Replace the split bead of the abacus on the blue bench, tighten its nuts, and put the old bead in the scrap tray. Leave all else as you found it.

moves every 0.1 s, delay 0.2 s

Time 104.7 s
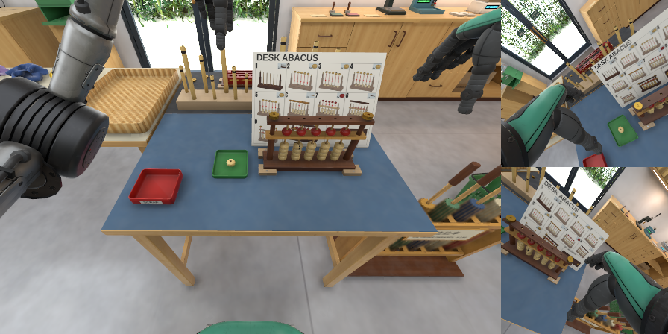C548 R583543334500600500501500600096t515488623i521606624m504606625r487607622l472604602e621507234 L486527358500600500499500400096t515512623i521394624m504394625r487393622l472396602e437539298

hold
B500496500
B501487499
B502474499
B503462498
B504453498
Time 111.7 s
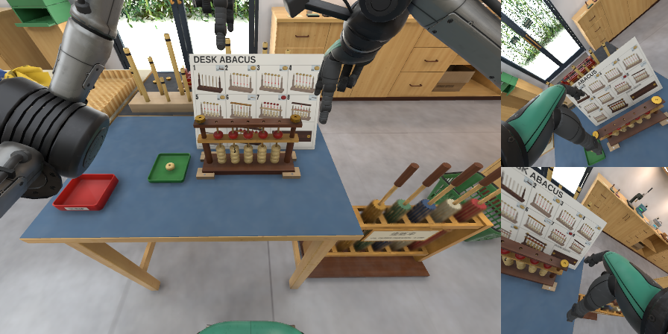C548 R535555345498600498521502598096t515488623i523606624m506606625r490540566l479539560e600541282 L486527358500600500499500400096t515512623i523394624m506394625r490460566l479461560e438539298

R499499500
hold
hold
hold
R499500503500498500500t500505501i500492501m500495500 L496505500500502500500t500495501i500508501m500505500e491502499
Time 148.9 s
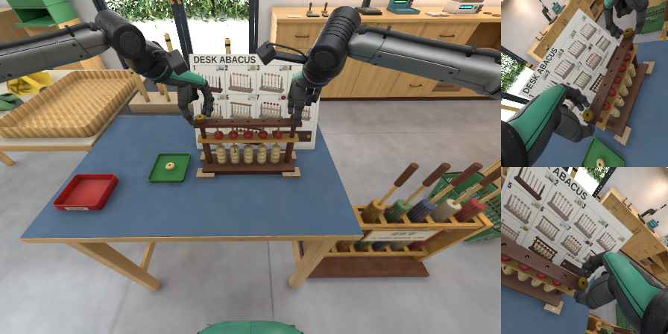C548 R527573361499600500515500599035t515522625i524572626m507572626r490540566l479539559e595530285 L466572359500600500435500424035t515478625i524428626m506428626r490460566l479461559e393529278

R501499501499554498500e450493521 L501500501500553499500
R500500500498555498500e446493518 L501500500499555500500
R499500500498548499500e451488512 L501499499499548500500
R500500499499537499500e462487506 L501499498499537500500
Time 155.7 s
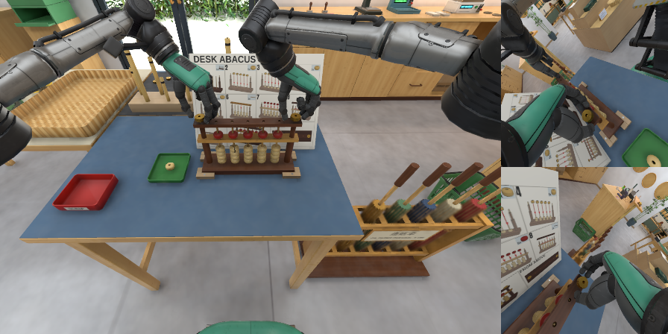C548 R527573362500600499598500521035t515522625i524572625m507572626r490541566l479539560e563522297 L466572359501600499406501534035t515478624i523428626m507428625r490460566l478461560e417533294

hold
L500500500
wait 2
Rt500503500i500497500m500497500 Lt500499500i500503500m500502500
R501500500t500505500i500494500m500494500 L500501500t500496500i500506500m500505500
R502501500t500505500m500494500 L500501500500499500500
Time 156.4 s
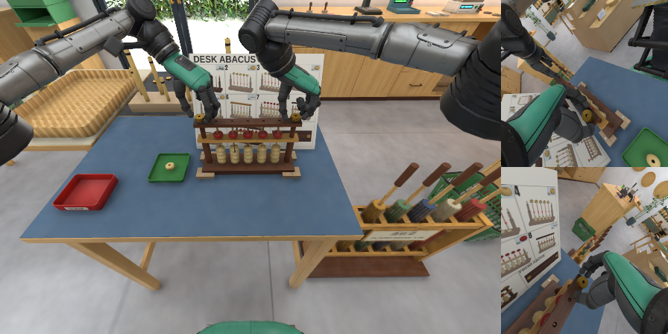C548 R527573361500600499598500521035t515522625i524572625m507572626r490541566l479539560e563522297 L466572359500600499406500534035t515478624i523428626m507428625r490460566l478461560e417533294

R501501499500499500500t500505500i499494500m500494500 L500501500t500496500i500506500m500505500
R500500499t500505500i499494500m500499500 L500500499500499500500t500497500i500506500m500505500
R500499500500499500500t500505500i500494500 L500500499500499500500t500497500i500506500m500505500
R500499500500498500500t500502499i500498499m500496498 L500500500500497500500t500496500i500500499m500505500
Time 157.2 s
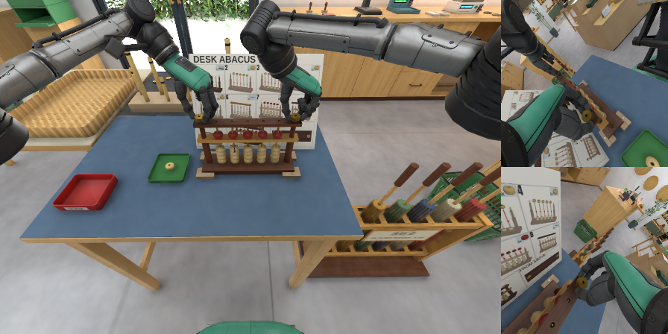C548 R527574361500600499596500528020t515529624i524563625m506565625r490541565l479539559e565522296 L466572359500600499404500526021t515472624i524437625m507437626r490460566l478461560e414534293

R500499498500448501500t499514496i499494498m500493498r500500497 L499500500501447501500m500507497r500500497l501500497
R500499498500446501500t499516495i499493498m500492498l500500498 L499499500501446500500t502487496r500500497
R500499499500446501500m500492497r500500497l500500498 L499500500501446499500r500500497l501499498
R500499499499446501500l500500498 L499500500501445500500r500500497l500500498
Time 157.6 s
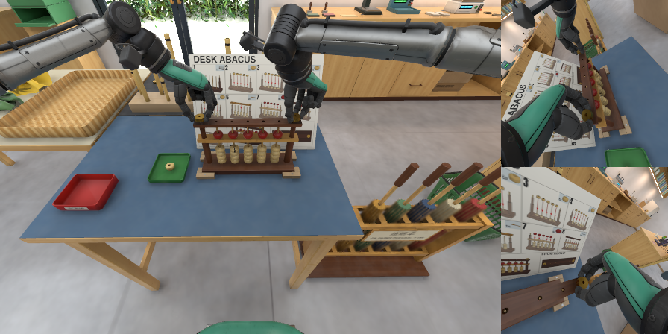C548 R527574361501600499561500579018t517530624i524563625m506564625r490541561l479540555e581521292 L466572359498600499406498466018t515470624i524437626m506437625r490460562l479461556e399534284

R500499499499445501500t498515495r500501497l500501498 L500500500500446500500
R500499499500445501500l500501498 L500500500500446500500r500499498l500500498
R501499500500446501500 L500500500500446501500
R501499500500446501500m500491497r499501498l500501499 L500500500500445501500
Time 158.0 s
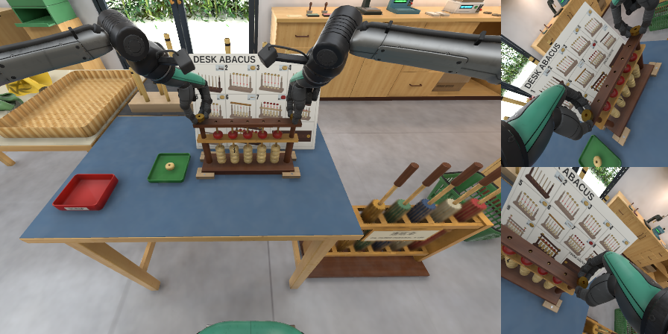C548 R527574361502600498488502599017t517531624i524562625m506564625r490541558l479540553e596525284 L466573359500600498457499410018t515470624i524437626m506437625r490461559l479461553e393529279

R501499501500445501500 L500500500500445501500r500499499l500499499
R501499501500445502500 L500500500501445501500
R501498501500446502500 L501500499501446501500
R501499501500446501500 L501499499500446500500r499499499l500499499
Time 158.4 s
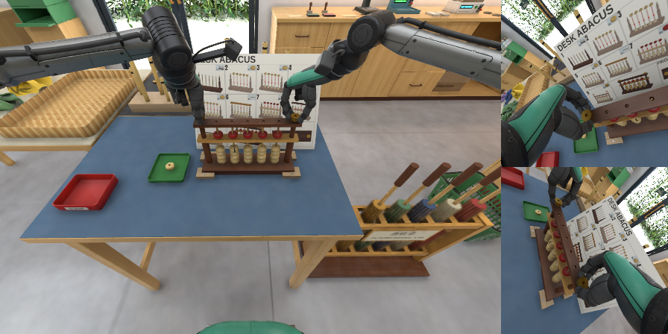C548 R527574360503600500422503562018t516531624i524562625m506564625r490542556l478542551e599532283 L466572359501600499534499406018t515470624i524438626m506437625r490459558l479460552e403525286

R501499501499448501500 L501499499500449500500
R500499500499457501500 L501500498500458500500
R500499499499470501500 L501500498500470500500
R500499499500484500500 L501500498500485500500
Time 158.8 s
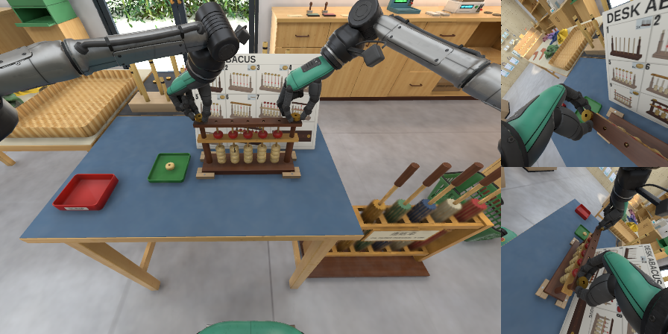C548 R528574361502600502400502491018t516531624i524562625m506564626r490542556l478542551e585536291 L466572359501600501590499455018t514471624i524438626m506438625r490458556l478459551e421527294

hold
hold
R500498500499501500500t497511497i498495498m500493498r500501500 L502499499t503487496m500505498r500499499e501490499
R500497500t499505499i499498499m500497499 L502498499t501494499i499504499m500502499r500499500e502487499
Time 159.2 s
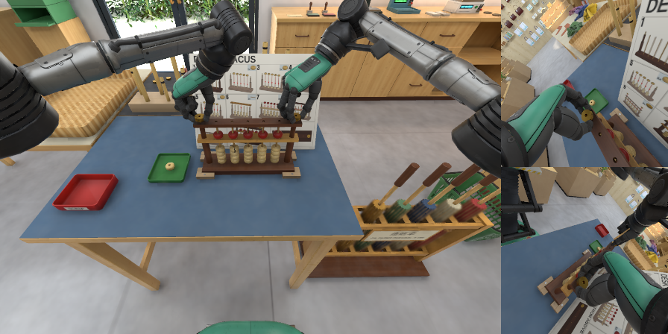C548 R528574361500600502407501464017t516531624i524562625m506564626r490542556l478542551e576536295 L466573359501600501598499482018t514470624i524438626m506437625r490458556l478459551e428528296

R500497499500501500500t500499500i501500500m500500499r500499500 L502497499500502500500t500501500i500500499m500500499r500501500e501490499
R500498499500503500500i501501500m500501500r500499500 L501498500500504499500i500499500m500499500r500501500e497492498
R500498499500512500500t500499500i500501500m500501500 L501498500500513499500t500502500i500499500m500499500e490486495
R500498499500524500500t500499500i499502500m500502500 L500498500500524500500t500503500i500499500m500499500
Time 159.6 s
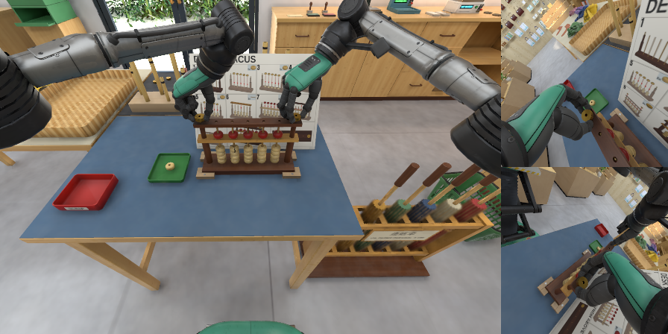C548 R528574361501600501406501465020t516530624i524563625m506565626r490542556l478542551e576536295 L466572359500600501598500481020t514471624i524436626m506436625r490458556l478459551e428525296

R500499499500539500500t500497500i500504500m500504500e543502480 L499499500500539500500t500504500i500497500m500497500e468489488
R500501499500550501500t499493500i500507500m500506500r500500503l501498502 L499500500500550500500t500506500i499492499m500494499r500501502l501502502
R499500499500554501500t499495500r500499504l501497503 L499499499500554500500i499494500m500494500r500501506l500502505
R498499499500553501500i499504500r500499507l500498505 L499499499500553500500r500501505l500501504
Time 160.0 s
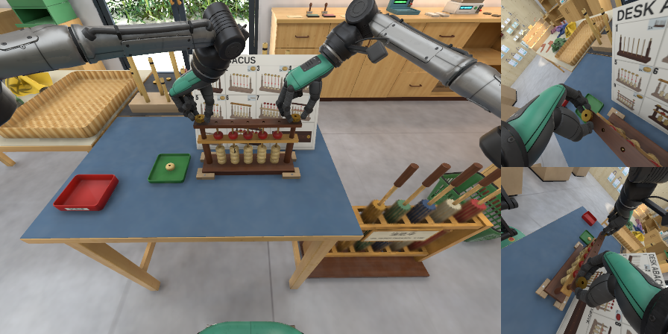C548 R528573361502600501400502497025t516527624i524566625m506568626r490542556l478542551e587537291 L466573359501600501587500450025t514474624i524434626m506433625r490459556l478459551e420520293

R498499499500552501500m500500499e521485484 L498499500500551500500m500499501l500500506
R498500500500551501500t500499500r500500504l500500502 L498500501500550500500r500499504
R499500500500550500500l501500502 L499500501500550499500t501500501
R499499500500551500500r500500502 L499499501501551499500r500500502e477511483
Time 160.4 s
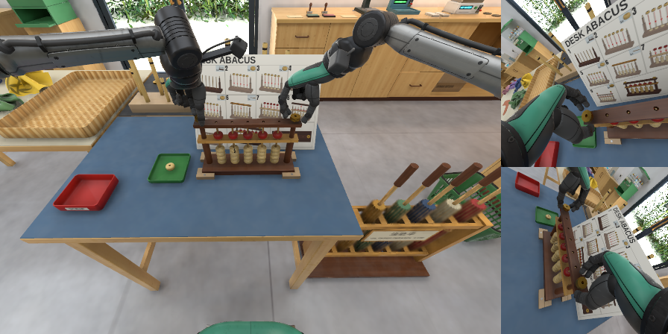C548 R528573361501600500425501567035t515523624i524572625m506572626r490541563l478539556e600533282 L466572359500600500529500404035t514478624i523428626m506428625r490460561l478461556e403522285

R499499500500552500500l500500502 L499499500501551499500r500500502l501500501
R499499501500551500500 L499499500501551499500r500501501
R500500501500551499500l500500501e468490520 L499500501500550499500
R500501501499551499500 L499500502500550499500
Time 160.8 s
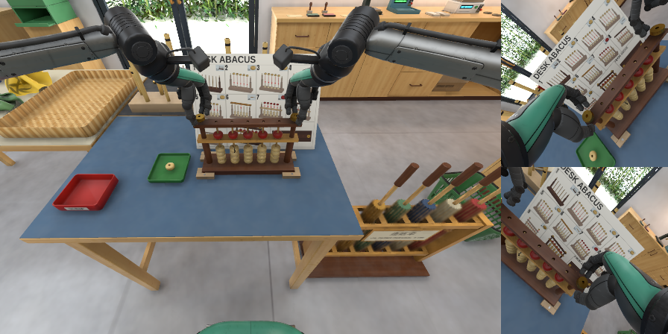C548 R527573361500600500488500599035t515522624i524572625m506572625r490541566l479539558e598528283 L466572359499600500458499409035t515478625i523428626m506428626r490459565l478461559e394526279

R500500502499552499500 L500500501499551499500
R500500501498554499500e451498521 L500500500499553499500
R500500500498555499500e447493518 L501500500500555499500
R500500499498548498500e450487512 L501499499500548499500
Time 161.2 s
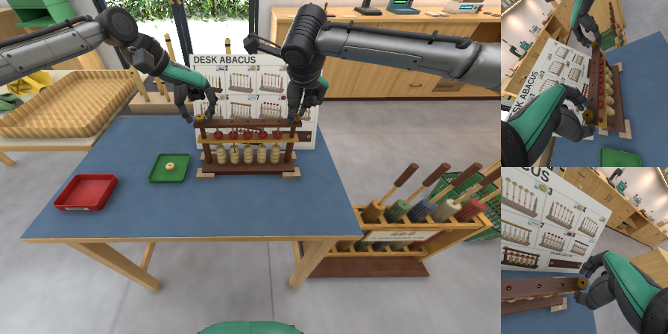C548 R527573361499600500558500582035t515522624i524572625m506572625r490541566l478539559e584525291 L466572359499600500408499460035t515478625i523428626m506428626r490460566l479461560e398533283

R500499499499537498500e460486506 L502499499500537500500
R499498499499521499500 L501499498500521501500
R499499499499508500500 L500499498500508501500
hold
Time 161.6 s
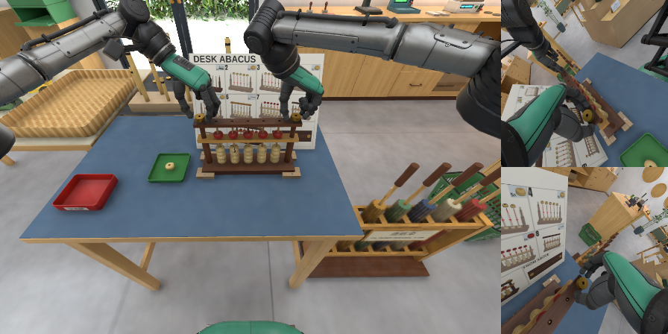C548 R527573361500600500596500528035t515522624i524572625m506572625r490541566l478539559e565521296 L466572359501600500404501527035t515478625i523428626m506428626r490460566l479461560e414534292

R500500499500500500500
hold
Rt500501500i500498500m500499500 Lt500497500i500503500m500502500
R500500500t500505500i500495500m500496500 L500501501t500494500i500506500m500506500
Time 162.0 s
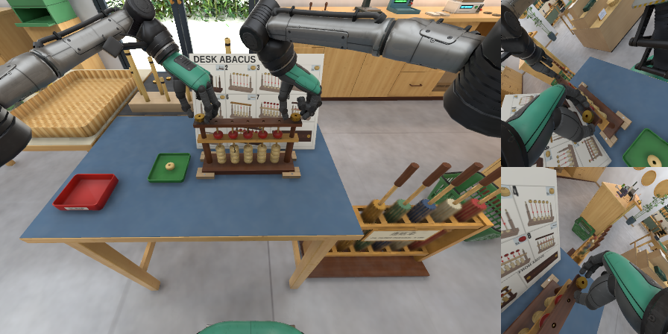C548 R527573361500600499598500521035t515522624i524572625m506572625r490541566l478539559e563521297 L466572359501600500406501533035t515478625i523428626m506428626r490460566l479461560e416534293

R500501500500499500500i500495500 L500502501t500494500i500507500
Rt500504500i500495500m500496500 L499502501500499500500t500494500i500507500m500506500
R500500500500499500500t500504500i500495500m500496500 Lt500495500i500507500m500506500
R500499499500499500500i500495500m500496500 L500500500500499500500t500500499i500502499m500506499
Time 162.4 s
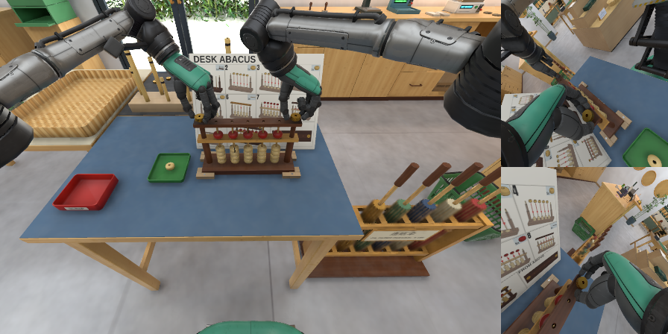C548 R527573361500600499598500521028t515526624i524568625m506569625r490541566l478539559e563521297 L466572359500600500406500533025t515473625i523433626m506433626r490460566l479461560e417534294

R500499499500498500500t499504500i500495500m500496500 L500500500500498500500t500497499i500504499m500501499
R500500500500490500500t499500500i500499500m501500500 L499500500500490500500t500489497i499507498m500503498r500500499l500500499
R499500500500479500500t500507498i499496499m500498499r500500499l501500499 L499500500500479500500t501484496i499509498m500504498r500500497l500500497
R499500498500465501500t501514496i499493498m500495498r500500497l501501498 L499500500500465500500m500505498
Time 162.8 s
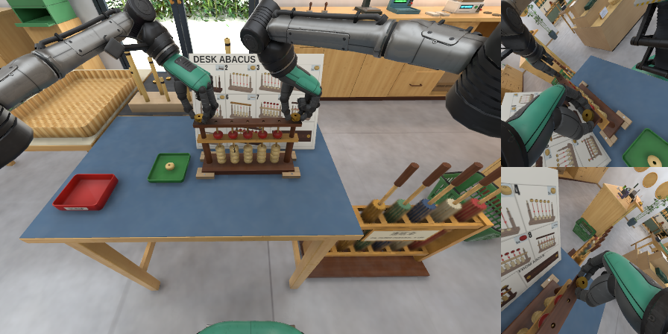C548 R527573361500600499597500523021t516529624i524564626m506565625r490541566l478539559e563521296 L466572359500600500405500531021t515472625i524436626m506437625r490460566l479461560e416534293

R500499498501454501500t501512497i499494498l501500497 L499500500500453501500t502485496i498510497m500506498r500500497l501500497
R501499498501447501500i499493498m500494498r500500497l501500497 L499500500500447501500t503483495i498511496m500507497r500500497
R501499498500446501500t499512496i499493497m500493497r500500497 L499499500500446500500i498512496l501499498
R500499499500446501500t499514495i498492497m500492497r500500497l500500498 L500499500500446500500t503482494r500500497l500500498
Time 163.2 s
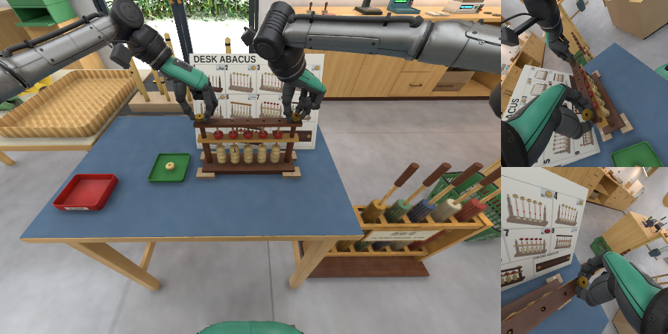C548 R527573361500600499577501564018t517531624i524563626m506565625r490541564l479539557e576520293 L466572359499600499401499486018t514470624i525436626m506437625r490460562l479461557e403535287

R500499499500446501500r500500497l500500498 L500499500500446500500l500500498
R501499499500445501500l500500498 L501499499501446500500i497511497m499507498r500499497l500500498
R501499499500445501500t499514496i499493498r500501497l500501498 L501500500501446500500
R501499500501446501500 L501500500500446501500t505482495l500499498
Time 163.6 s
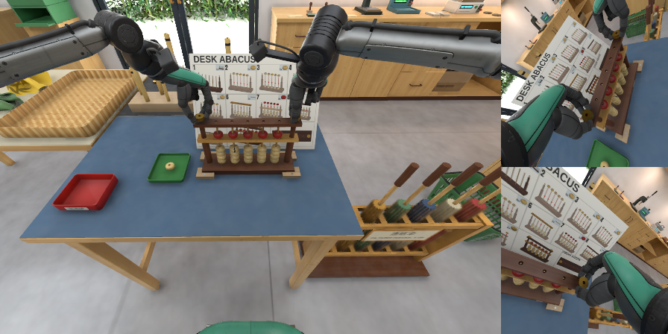C548 R527573361501600498510502599018t517531624i523562625m506565625r490540560l479539554e593523286 L466572359499600498439498420017t514470624i525437626m507438625r490460559l479460554e394531279

R501499500501446501500 L501500501499445501500
R502499501500445501500r500501498l500501499 L501500500500445501500t505481494r499499499l500499499
R501499501500445502500 L501500500500445501500
R501499501500445502500 L501500500499445501500
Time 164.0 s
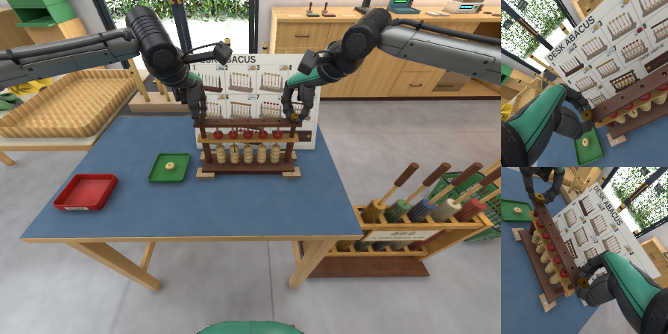C548 R527574360502600499437502578018t516531624i523562625m506565625r490541557l479540552e600529282 L466572359501600499513499401017t514471625i524438626m506438625r490459557l478459552e399527284

R501499501500445501500 L501500499499445500500r500498499
R501499500500448501500r499501500l500501500 L501500498499448500500
R500499500500457501500 L501500498499457501500
R500499500499468501500 L502500498499468501500
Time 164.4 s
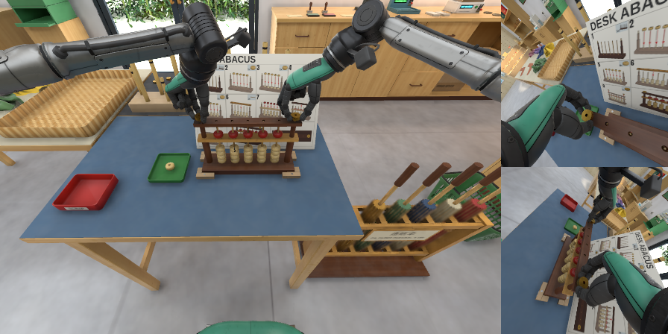C548 R528574361502600501401502511018t516531624i524562625m506565625r490542556l478541551e591536289 L466572359502600500579498439017t514470624i524438626m506438625r490458556l478459551e415527293

R500499499499483500500 L502500498499483500500
L501500498499494500500
hold
R499499500500500500500t499509497i500496499m500495498
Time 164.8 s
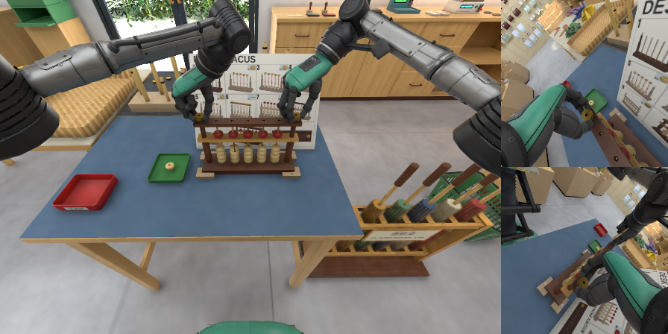C548 R528574361500600501407500464018t516531624i523562625m506565625r490543556l478542551e576535295 L466572359502600501598498481017t515470624i524437626m506438625r490457556l478459551e427529296

hold
hold
Rt499507498i499497499m500497498 L500499500t503487496i498509497m500504498e501490499
R500498500500501500500t500502500i500499500m500499500 L500499500500501500500t501496499i499503499m500501499e500486498
